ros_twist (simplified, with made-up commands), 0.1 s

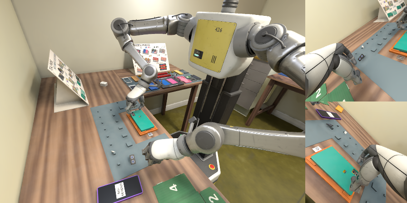R 484 -82 53, 0 -1 -100, 98 22 0, 31, tips 14 18 123, 17 84 124, 7 47 80, -11 44 72. L 540 229 65, -3 -28 -96, -90 43 -9, 11, tips 17 -32 122, 18 -70 124, 6 -47 80, -11 -43 71. Base. Camera 745 495 528, -46 -71 -54, -86 50 7

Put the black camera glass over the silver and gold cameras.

right_twist: {linear: {x: 0.048, y: -0.123, z: 0.004}, angular: {x: -0.02, y: 0.00, z: 0.67}}
right_gripper: {position: 0.031}
right_thumb: {thumb_x: 0.000, thumb_y: 0.000, thumb_z: 0.000}
right_index: {index_x: 0.000, index_y: 0.000, index_z: 0.000}
right_middle: {middle_x: 0.000, middle_y: 0.000, middle_z: 0.000}
right_ring: {ring_x: 0.000, ring_y: 0.000, ring_z: 0.000}
left_twist: {linear: {x: 0.100, y: -0.071, z: -0.038}, angular: {x: -0.38, y: 0.15, z: 0.57}}
left_gripper: {position: 0.010}
left_thumb: {thumb_x: 0.000, thumb_y: 0.000, thumb_z: 0.000}
left_index: {index_x: 0.000, index_y: 0.000, index_z: 0.000}
left_middle: {middle_x: 0.000, middle_y: 0.000, middle_z: 0.000}
left_ring: {ring_x: 0.000, ring_y: 0.000, ring_z: 0.000}
cmd_vel: {linear: {x: 0.000, y: 0.000}, angular: {z: 0.00}}
